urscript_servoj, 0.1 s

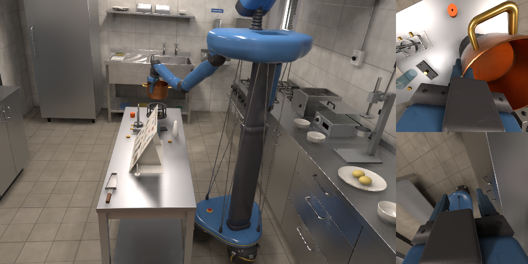R joints 35 3 105 0 -103 -5, 400 -433 83, 7 -4 -100, -50 -87 0, 66. L joints 26 40 74 -2 -105 18, 620 486 229, 12 10 -99, 71 -71 2, 7. Torso joints 801. Base. Camera -1600 1028 962, 83 -36 -42, -36 -93 7
servoj([0.6025, 0.0491, 1.8297, 0.0042, -1.7996, -0.0836]) # right
rq_move(75) # right
servoj([0.4500, 0.7066, 1.2896, -0.0377, -1.8406, 0.3219]) # left
rq_move(235) # left
set_torso([0.801])
set_base([0.000, 0.000, 0.0000])

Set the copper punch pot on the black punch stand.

servoj([0.6072, 0.0476, 1.8308, 0.0062, -1.7987, -0.0877]) # right
servoj([0.4631, 0.6995, 1.1773, -0.0106, -1.7583, 0.2940]) # left
rq_move(254) # left
set_base([0.000, 0.000, -0.0004])
